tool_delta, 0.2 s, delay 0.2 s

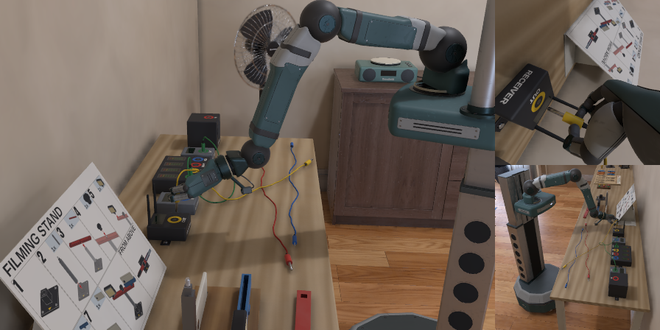R -188 589 1247, -80 44 41, -46 0 -89, 3, tips 18 33 106, 19 58 108, 7 45 63. Base. Camera 698, 0 38 93, 100 -1 0

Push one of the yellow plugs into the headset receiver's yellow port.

R517506512500502504497t500505498i501493496m500500500
